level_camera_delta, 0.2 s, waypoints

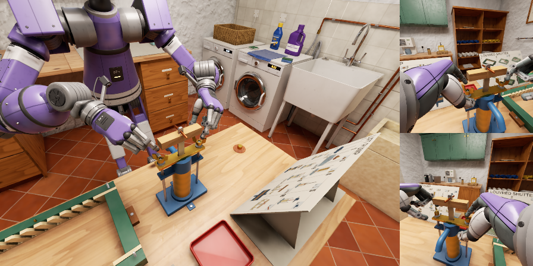R -116 328 350, 62 77 15, 56 -31 -77, 28, tips 15 17 125, 15 77 125, 6 43 74, -10 40 66. L 10 328 410, -33 77 -55, -56 31 77, 28, tips 15 -17 125, 15 -76 126, 6 -43 75, -10 -40 66. Base. Camera 572, 3 63 78, 100 -5 0

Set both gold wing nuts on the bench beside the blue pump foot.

R500515505500500500500t500500500m500501500r500500500 L501515493500500500499i500500500m500500500r500500500 B500500500
